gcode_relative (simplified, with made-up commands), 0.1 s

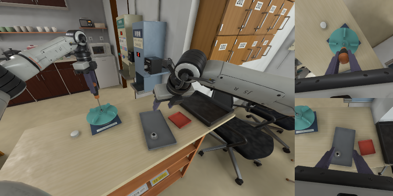R 515 105 241, 40 30 -87, 60 -80 0, 66. L 502 512 254, 0 0 -100, 93 38 0, 28. Base. Camera 151 33 533, 77 32 -56, 38 -92 0

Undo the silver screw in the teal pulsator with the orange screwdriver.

T2 G91 G1 X0.1 Y-0.1 Z4.5 A0.1 B0.0 C-2.4 S18.5
